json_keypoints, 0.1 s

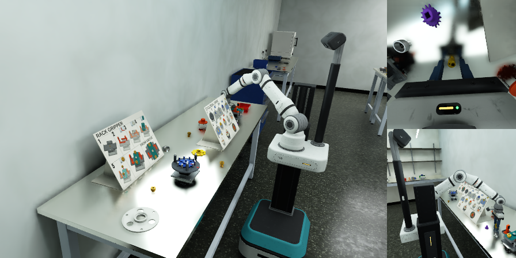R -235 -570 17, -1 1 -100, 97 -25 -1, 39. Base. Camera 1783 133 763, -84 -41 -36, -45 89 4
{"arm": {"points": [-234.7, -570.6, 137.1, -264.1, -562.6, 17.3, -206.6, -577.3, 16.9]}, "base": [0.0, 0.0, 0.000]}

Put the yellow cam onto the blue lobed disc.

{"arm": {"points": [-234.6, -570.6, 135.0, -264.0, -562.7, 15.3, -206.6, -577.4, 14.8]}, "base": [-0.2, 0.0, 0.000]}
